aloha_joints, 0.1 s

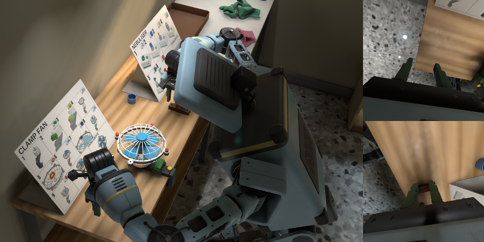R joints 128 70 -89 127 94 -94 -20, 413 -317 105, 0 -1 -100, 97 -22 0, 27. L joints 129 55 -84 100 -85 100 36, 530 311 152, 1 0 -100, -17 -99 0, 53. Torso joints 306. Base. Camera 229 1087 1303, 7 -73 -68, -98 -17 8
[2.253, 0.953, -1.461, 1.738, -1.486, 1.740, 0.622, 0.48, 2.239, 1.227, -1.550, 2.219, 1.645, -1.640, -0.349, 0.25, 0.306, 0.000, 0.000, 0.000]

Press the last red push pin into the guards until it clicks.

[2.253, 0.953, -1.461, 1.737, -1.486, 1.740, 0.621, 0.48, 2.193, 1.361, -1.554, 2.219, 1.600, -1.614, -0.468, 0.25, 0.306, 0.000, 0.000, 0.000]
